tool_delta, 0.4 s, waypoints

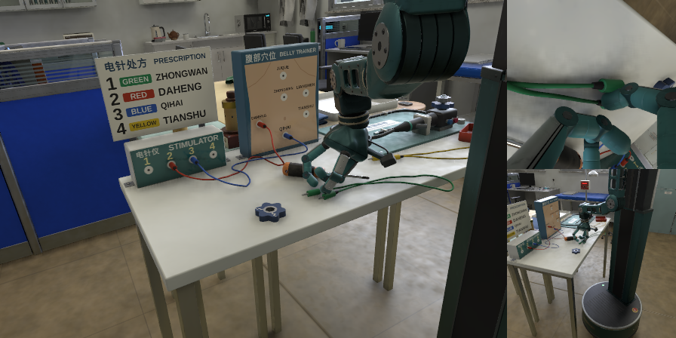R 118 349 678, -50 84 -21, -78 -54 -32, 32, tips 0 30 107, 18 10 135, -19 11 136. Base. Camera 348, -3 39 92, 100 7 0

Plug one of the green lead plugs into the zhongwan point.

R502500501500499500500t500499497i501501502m500500500 B500500500
